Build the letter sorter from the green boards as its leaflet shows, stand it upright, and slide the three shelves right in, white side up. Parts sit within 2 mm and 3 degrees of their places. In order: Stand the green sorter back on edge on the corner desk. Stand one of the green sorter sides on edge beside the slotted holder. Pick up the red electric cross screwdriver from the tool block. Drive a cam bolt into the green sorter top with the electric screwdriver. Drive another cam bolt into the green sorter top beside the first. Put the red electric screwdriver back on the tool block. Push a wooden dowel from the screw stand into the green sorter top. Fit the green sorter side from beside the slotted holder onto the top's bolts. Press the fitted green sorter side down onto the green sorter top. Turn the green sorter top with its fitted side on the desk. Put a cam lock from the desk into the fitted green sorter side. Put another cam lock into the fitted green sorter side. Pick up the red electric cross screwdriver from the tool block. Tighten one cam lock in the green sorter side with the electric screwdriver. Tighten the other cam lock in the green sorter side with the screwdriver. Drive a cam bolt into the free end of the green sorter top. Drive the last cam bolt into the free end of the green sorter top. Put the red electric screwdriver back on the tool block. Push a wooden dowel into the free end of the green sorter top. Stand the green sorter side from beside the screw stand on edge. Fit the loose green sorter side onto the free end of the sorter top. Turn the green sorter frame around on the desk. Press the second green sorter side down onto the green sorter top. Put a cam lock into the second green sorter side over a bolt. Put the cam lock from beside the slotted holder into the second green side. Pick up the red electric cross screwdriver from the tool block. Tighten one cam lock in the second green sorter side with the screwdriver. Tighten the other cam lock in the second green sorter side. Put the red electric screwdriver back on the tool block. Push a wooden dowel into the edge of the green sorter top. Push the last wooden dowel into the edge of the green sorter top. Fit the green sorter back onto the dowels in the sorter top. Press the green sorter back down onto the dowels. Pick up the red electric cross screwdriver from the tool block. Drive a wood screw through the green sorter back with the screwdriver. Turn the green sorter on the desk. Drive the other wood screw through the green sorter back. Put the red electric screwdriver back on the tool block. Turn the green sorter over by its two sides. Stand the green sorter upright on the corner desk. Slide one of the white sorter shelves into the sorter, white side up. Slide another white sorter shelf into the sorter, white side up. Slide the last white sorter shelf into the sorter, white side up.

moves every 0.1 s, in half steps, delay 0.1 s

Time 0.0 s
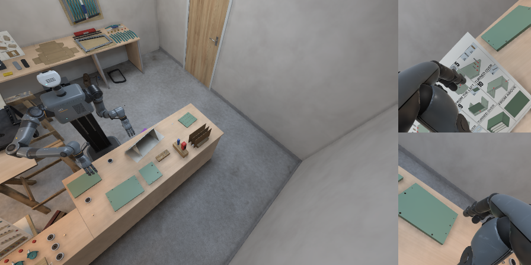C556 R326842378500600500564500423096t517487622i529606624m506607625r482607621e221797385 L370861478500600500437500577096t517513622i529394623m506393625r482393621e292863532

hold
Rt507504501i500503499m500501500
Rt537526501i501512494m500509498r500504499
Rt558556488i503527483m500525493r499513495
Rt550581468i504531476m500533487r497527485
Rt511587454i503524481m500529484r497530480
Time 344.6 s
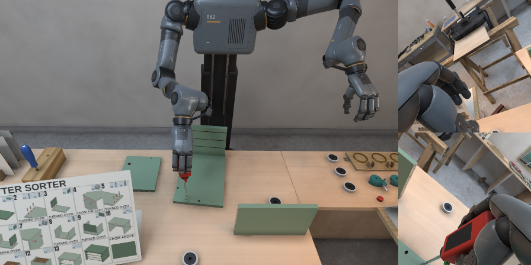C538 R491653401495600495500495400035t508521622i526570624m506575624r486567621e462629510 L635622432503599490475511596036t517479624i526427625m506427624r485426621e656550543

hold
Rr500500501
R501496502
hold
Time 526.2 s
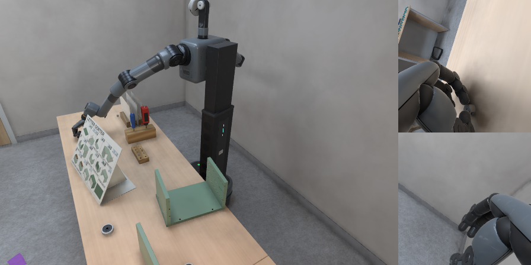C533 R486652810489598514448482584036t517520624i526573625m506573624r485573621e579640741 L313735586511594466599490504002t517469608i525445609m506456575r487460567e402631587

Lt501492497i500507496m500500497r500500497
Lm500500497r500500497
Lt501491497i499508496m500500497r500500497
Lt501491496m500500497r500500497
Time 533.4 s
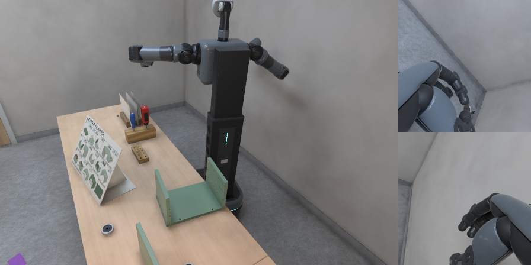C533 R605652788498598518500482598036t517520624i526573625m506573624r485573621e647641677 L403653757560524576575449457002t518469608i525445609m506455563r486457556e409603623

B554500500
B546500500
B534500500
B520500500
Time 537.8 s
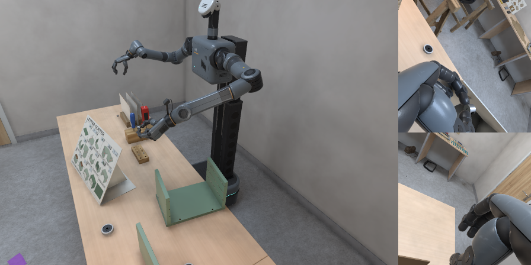C533 R360652675484598494405482476036t517520624i526573625m506573624r485573621e457641745 L441654487411525539522449583002t518469608i525445609m506455563r486457556e564604524

B500500567
R500500502 B500500564
L498500500 B500500561
B500500557
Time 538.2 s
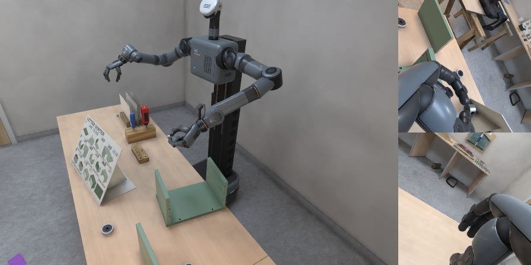C533 R359652635485598490412482455036t517520624i526573625m506573624r485573621e436641723 L480654471405525518503449586002t518469608i525445609m506455563r486457556e595604537

B500500554
R500500502 B500500549
B500500545
B500500541
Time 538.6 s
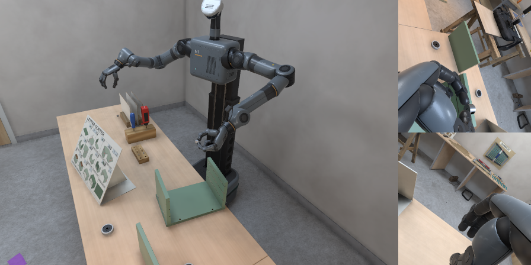C533 R364652609487598488420482442036t517520624i526573625m506573624r485573621e426641707 L509654465403525503490449585002t518469608i525445609m506455563r486457556e612604548

L498498500 B500500538
B500500533
L498500500500502500500 B500500528
R498500502 B500500523
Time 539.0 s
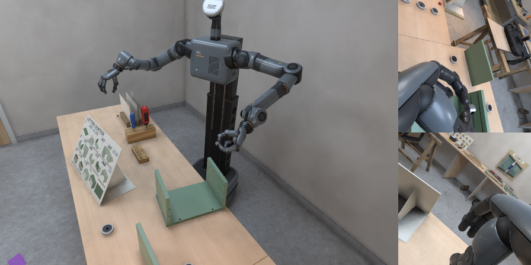C533 R369652593488598487426482435036t517520624i526573625m506573624r485573621e422641698 L527654463403525494482449584002t518469608i525445609m506455563r486457556e621604555

B500500519
B500500515
R500500502 L498498502 B500500510
hold
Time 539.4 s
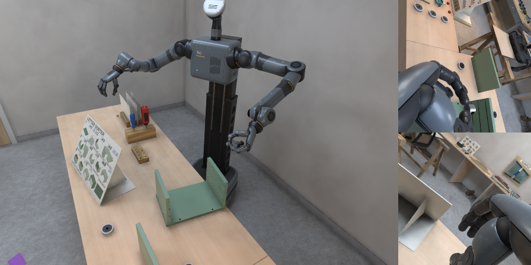C533 R372652584489598486430482431036t517520624i526573625m506573624r485573621e419641690 L537654463404525489478449583002t518469608i525445609m506455563r486457556e627603560

L498500500
hold
hold
hold
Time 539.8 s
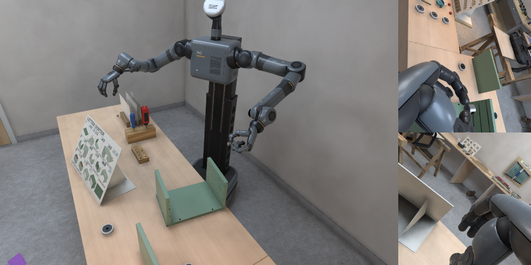C533 R372652584489598486430482431036t517520624i526573625m506573624r485573621e419641690 L537654463404525489478449583002t518469608i525445609m506455563r486457556e627603561

hold
L512500486500498498500
L525502471500496496500
L541512455500494496500
L550532448501494494500
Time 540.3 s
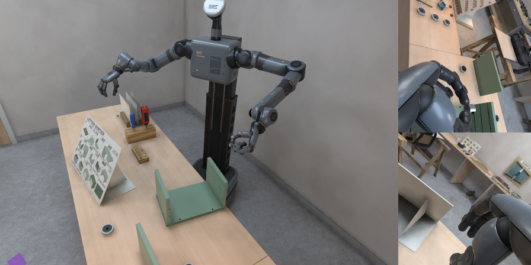C533 R372652585489598486430482431036t517520624i526573625m506573624r485573621e419641690 L541654459404526487475449583002t518469608i525445609m506455563r486457556e625601558

L545562456501494494500
L537590471504496496500
L527608489
L512610501504502500500
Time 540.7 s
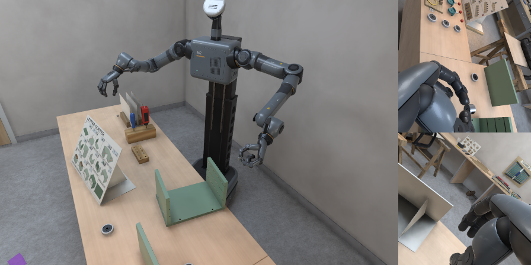C533 R372652584489598486430482431036t517520624i526573625m506573624r485573621e419641690 L550669451406529485471449581002t518469608i525445609m506455563r486457556e621612555

L501610512
L492610521502502502500
L483606526500502502500
L479606529498502502500
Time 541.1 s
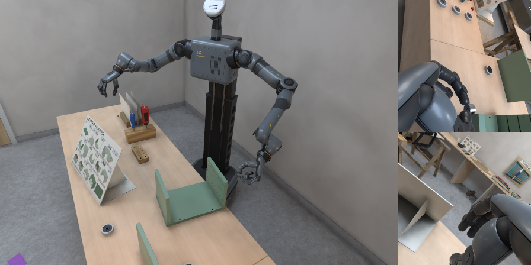C533 R372652584489598486430482431036t517520624i526573625m506573624r485573621e419641690 L549691453405528487473447580002t518469608i525445609m506455563r486457556e617626556

L477606527496502502500
L477606527
L477596527498500502500
L479584523496500502500
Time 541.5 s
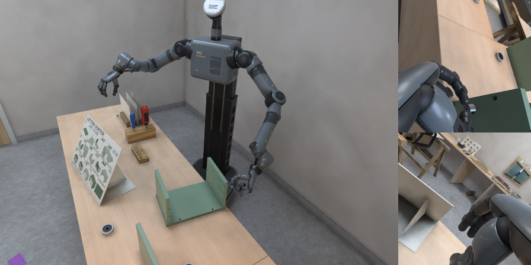C533 R372652584489598486430482431036t517520624i526573625m506573624r485573621e419641690 L544714459404526488476448582002t518469608i525445609m506455563r486457556e607646561

L484564518
L489538511
L496518504
hold
